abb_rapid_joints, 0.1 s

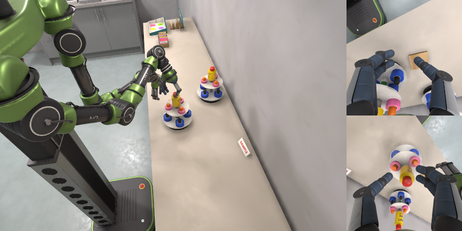R joints -55 42 71 -43 -111 -100, 482 234 286, -1 0 -100, -76 65 0, 49, tips 0 -34 145, 12 32 146, -12 32 146. L joints 24 -9 116 -25 -74 -142, 405 412 131, 0 0 -100, 47 88 0, 41, tips 0 30 146, 12 -29 147, -12 -28 146. Torso joints 780. Base. Camera 438 -641 1044, 3 68 -73, 99 -13 -7
T_ROB_R: MoveAbsJ [-55.2,41.6,70.5,-42.9,-110.7,-100.3], vmax, fine, tool0;
T_ROB_R: g_MoveTo 48.9;
T_ROB_R: Set_thumb [0.0,-33.6,145.0];
T_ROB_R: Set_index [11.5,32.5,146.3];
T_ROB_R: Set_middle [-11.5,32.4,146.3];
T_ROB_L: MoveAbsJ [23.6,-9.3,115.6,-24.5,-74.2,-141.9], vmax, fine, tool0;
T_ROB_L: g_MoveTo 40.9;
T_ROB_L: Set_thumb [0.0,29.6,145.8];
T_ROB_L: Set_index [11.5,-28.8,147.1];
T_ROB_L: Set_middle [-11.5,-28.0,146.1];
Set_torso [780.2];
Set_base [0.0,0.0,0.0];

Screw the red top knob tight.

T_ROB_R: MoveAbsJ [-55.3,34.0,84.5,-42.4,-108.8,-112.7], vmax, fine, tool0;
T_ROB_R: g_MoveTo 49.6;
T_ROB_R: Set_thumb [0.0,-33.4,145.1];
T_ROB_R: Set_index [11.5,32.6,146.2];
T_ROB_R: Set_middle [-11.5,32.1,146.2];
T_ROB_L: g_MoveTo 40.7;
T_ROB_L: Set_thumb [0.0,29.5,145.0];
T_ROB_L: Set_index [11.5,-28.7,147.1];
T_ROB_L: Set_middle [-11.5,-28.1,146.1];
